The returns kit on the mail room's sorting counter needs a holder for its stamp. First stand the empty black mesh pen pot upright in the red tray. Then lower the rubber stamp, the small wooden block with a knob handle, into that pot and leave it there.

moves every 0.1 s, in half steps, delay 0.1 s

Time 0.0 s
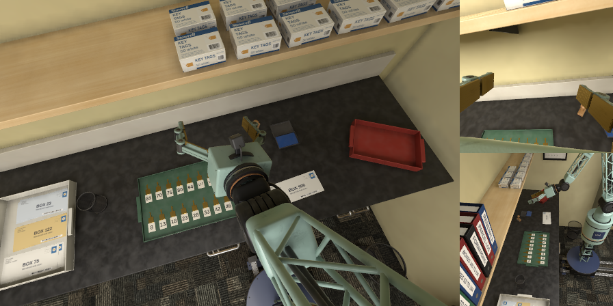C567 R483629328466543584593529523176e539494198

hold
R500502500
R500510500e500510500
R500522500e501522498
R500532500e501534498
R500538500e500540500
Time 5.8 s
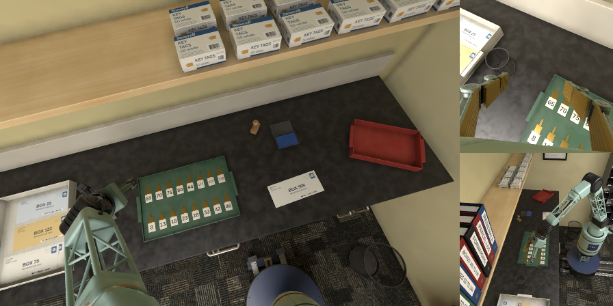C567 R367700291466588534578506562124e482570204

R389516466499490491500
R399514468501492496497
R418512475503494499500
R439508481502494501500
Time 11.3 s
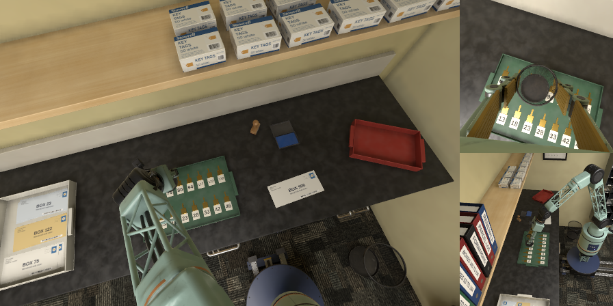C567 R435698311482591537592502539077e513557205

R635502528498520493500
R635500528498520493500
R635500528498520495500
R636500526498522495500
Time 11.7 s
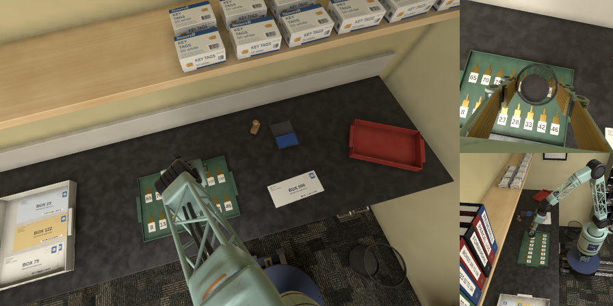C567 R464698316488592537597502526077e525553203

R635502528500522496500
R635502528500522496500
R635500528500524496500
R635500528500524494500
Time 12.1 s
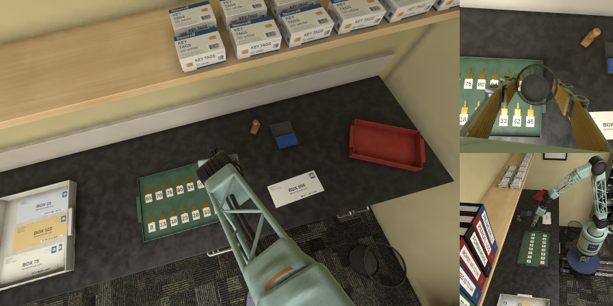C567 R492698322494592538599503510077e536551202

R637500527500524494500
R637502529500524496500
R635500528500524496500
R635500528500524494500
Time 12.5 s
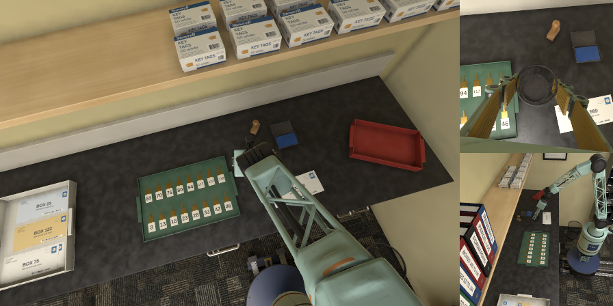C567 R518698326499592538600503496077e545550203

R635500528500524494500
R637500529500524494500
R637502529502524494500
R637500529502524494500
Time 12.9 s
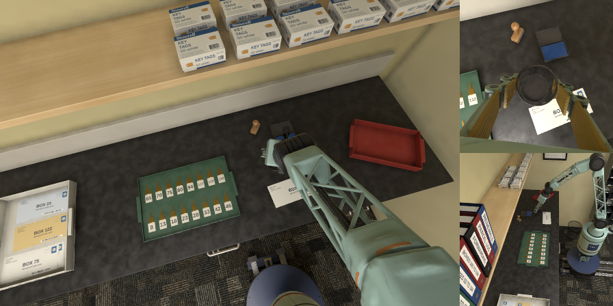C567 R547698332506593537598502480077e553550205

R635500528502524494500
R635500528502524494500
R637502529502524494500
R637500529502522494500
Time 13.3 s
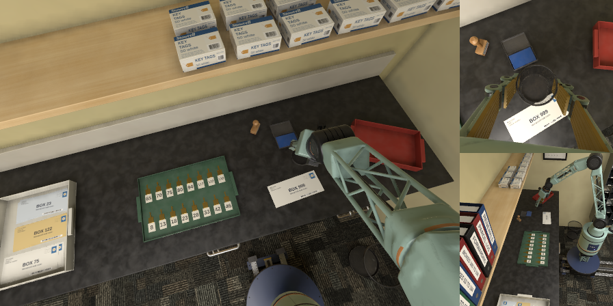C567 R579698338513592536593502463077e561552210

R637500527502522494500
R637500527502522494500
R637500527505520493500
R637502529505520493500
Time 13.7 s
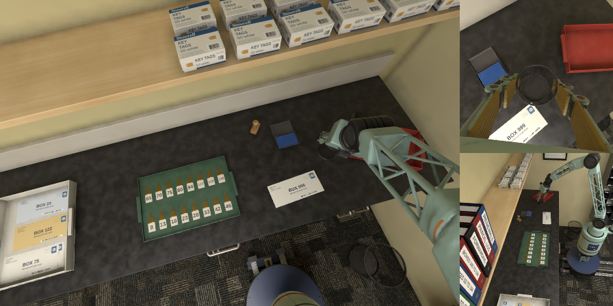C567 R608698343518592535587502450077e571555216

R637500529505520493500
R639500529503520493500
R639500529503518493500
R637502527503518493500
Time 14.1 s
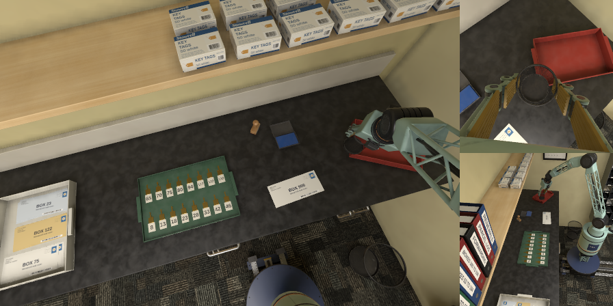C567 R637698349524591533580501440077e582560224

R637504527505516493500
R637510529504516495500
R633518527502516494500
R625526526502514494500
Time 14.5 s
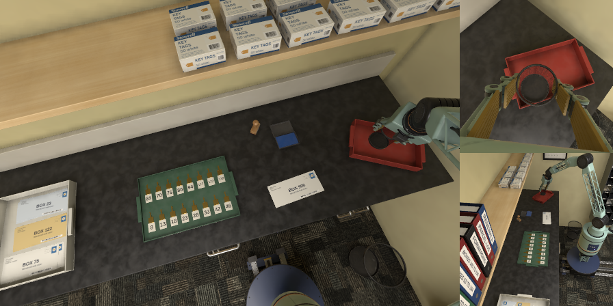C567 R665700354528591530573501431077e595567232

R604532520502510494500
R582536516504508495500
R553532512504506495500
R534524507
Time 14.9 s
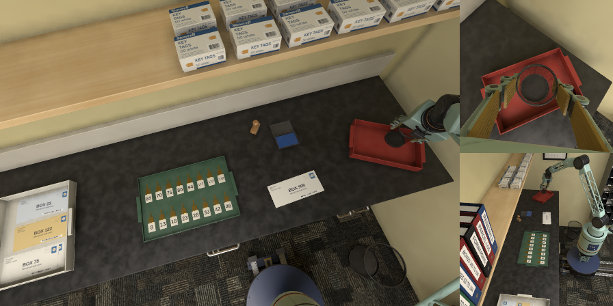C567 R679706357530591530569501428077e605574239

R514512503501502496500
hold
R500500500
hold
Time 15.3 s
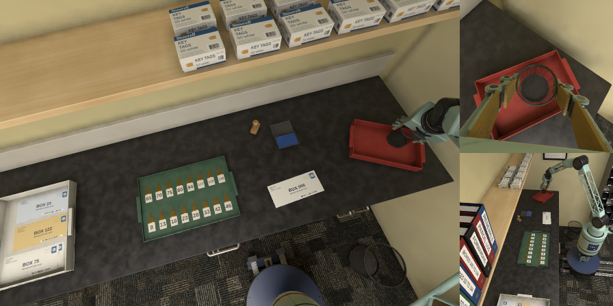C567 R681708357532590530569500427077e606575240

hold
hold
R500508500
R500516500
R500532500
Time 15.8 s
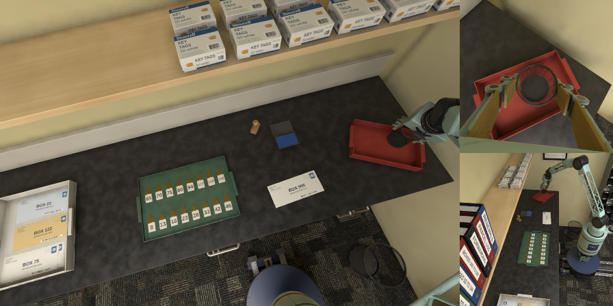C567 R681710357532590530569500427077e606576241

R500542500
R499552502
R500552500
R500542500
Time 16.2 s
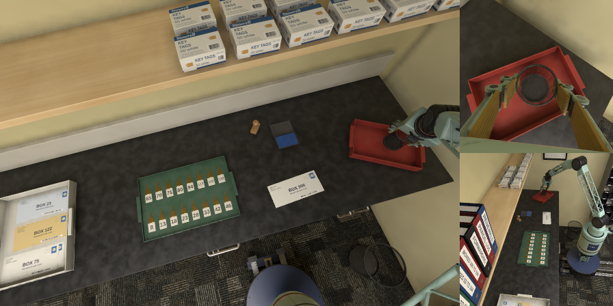C567 R681720358532590530569500427077e608579245

R498528499
R498518499
R500514500500500500528
R500508500
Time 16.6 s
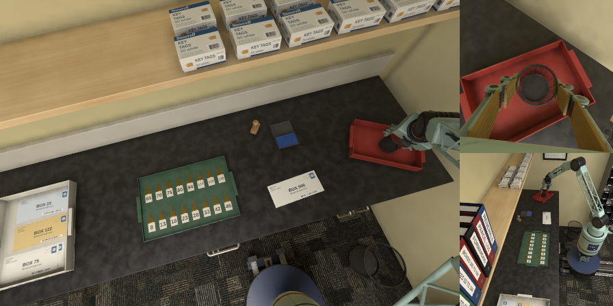C567 R681725358532590530569500427078e609581247

hold
hold
hold
hold
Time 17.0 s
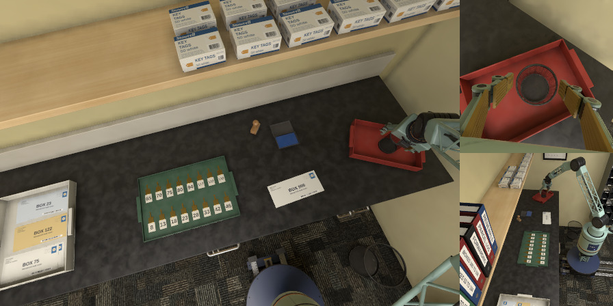C567 R681725357532590530569500427106e609581247

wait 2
R497492497
R494480493
R486460486
R479444481
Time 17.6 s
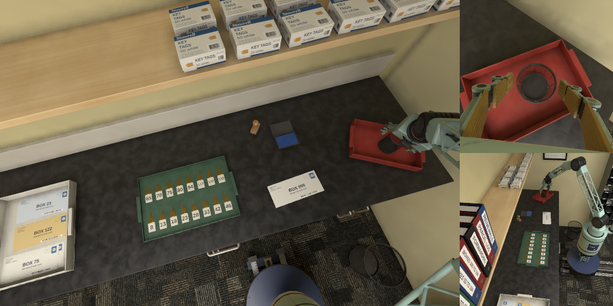C567 R680721356532590530569500427106e607578244

R466422476502502501500
R452414475503506503497
R421430487503510508500
R398456504504512512492
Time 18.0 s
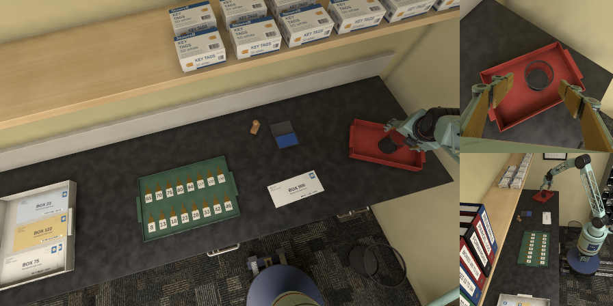C567 R669705352531589532566504425105e598568233

R383482520503516514500
R379496525504518517494
R377508530504520519500
R379512531503522520495
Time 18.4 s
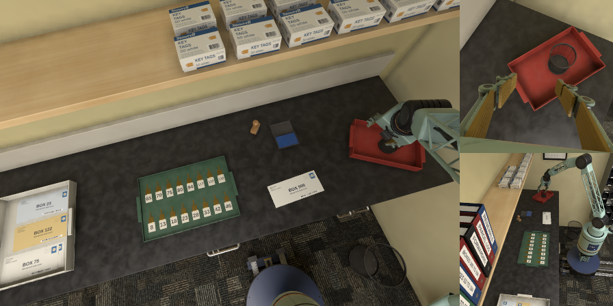C567 R640703357526591532552515416089e587566233

R378512533502524522500
R379512531504526523494
R377512530504526523500
R377512530504526523495
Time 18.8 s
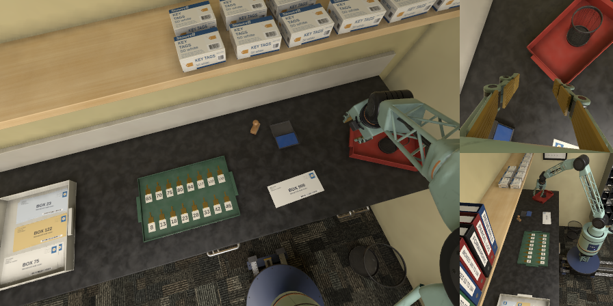C567 R618705363520593530534522409081e578567238

R378512533502528522500
R378510533502530522494
R378512533502530522500
R377512530501528524495
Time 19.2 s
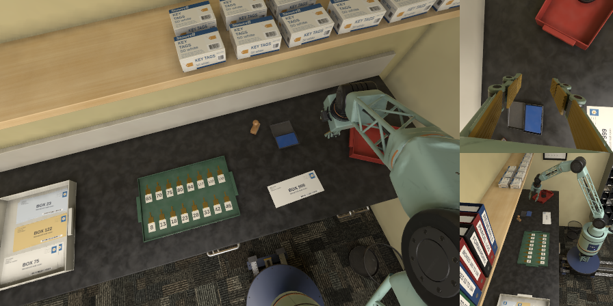C567 R589707371513595528506527404067e569569243

R379512531500528522500
R379512531500528522500
R376512532500526522500
R379512531501526520500
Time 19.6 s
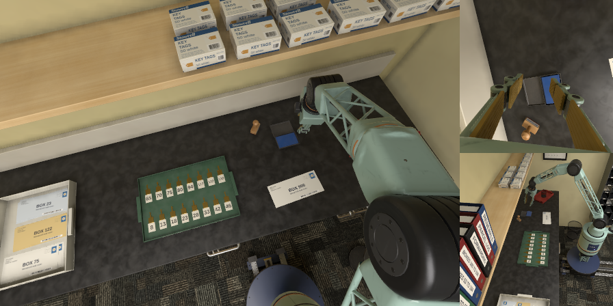C567 R566709377507596526485527405065e560574249

R377510530500524517500
R379512531500522517500
R383510530500518517500
R391510527501514515500
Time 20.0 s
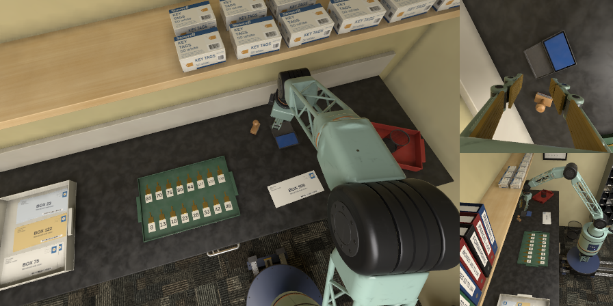C567 R538711384501597524464523409065e549579256

R405510524501510513500
R426508519503508510500
R452506514502504507500
R469502508502502507500
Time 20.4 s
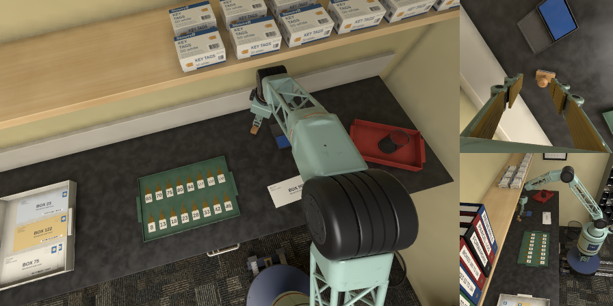C567 R524712388498597525459522412065e543583260

R486502503
hold
hold
hold
